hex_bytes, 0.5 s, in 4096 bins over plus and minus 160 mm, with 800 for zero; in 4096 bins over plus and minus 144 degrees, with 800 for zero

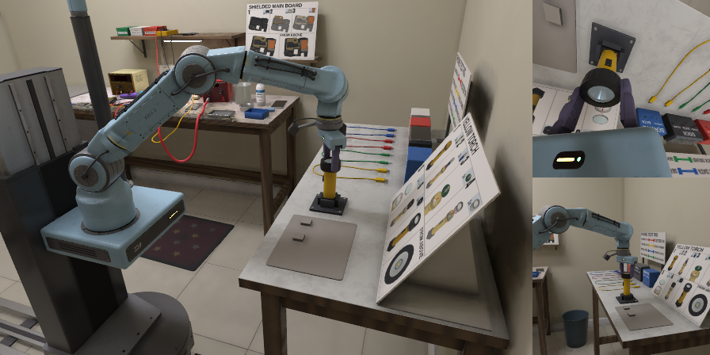R 149 400 928, -1 100 1, -18 -1 98, 52. Base. Camera 533, -2 44 90, 100 4 0

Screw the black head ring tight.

6F97808028027FEAEE637800800800
